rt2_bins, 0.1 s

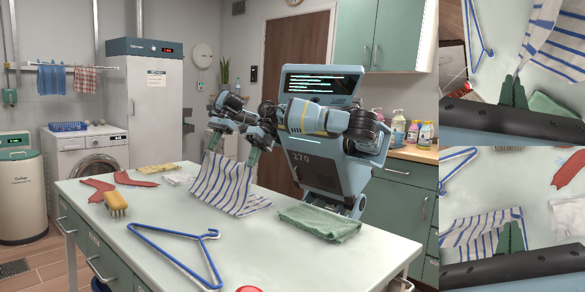R 626 -122 1050, 53 -1 -85, 0 -100 1, 1. L 635 110 1028, 56 18 -81, -82 0 -57, 2. Base. Camera 1402 835 1300, -64 -74 -20, -76 65 3

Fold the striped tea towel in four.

0 123 128 124 128 128 128 248 123 128 124 128 127 128 255 128 128 128
